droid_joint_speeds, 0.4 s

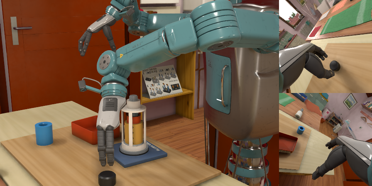R joints 95 44 -62 116 62 -98 62, 526 -182 260, 0 0 -100, 100 0 0, 96, tips 15 -12 123, 21 106 124, 4 106 125. L joints 112 36 -121 88 72 -90 132, 571 325 86, 1 0 -100, -21 -98 0, 53, tips 15 -12 124, 21 -81 126, 4 -81 126. Torso joints 253. Base. Camera 670 1128 447, -21 -94 -25, -98 22 -1

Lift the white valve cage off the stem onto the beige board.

[-0.01, 0.00, 0.00, 0.00, -0.01, 0.01, 0.00, 0.00, 0.000, 0.000, 0.000, 0.000, 0.000, 0.000, 0.000, 0.000, 0.000, 0.44, 0.17, 0.07, 0.63, 0.01, -0.07, -0.35, 0.45, 0.000, -0.003, 0.000, 0.000, 0.000, 0.000, 0.000, 0.000, 0.000, 0.002, 0.000, 0.000, 0.000]
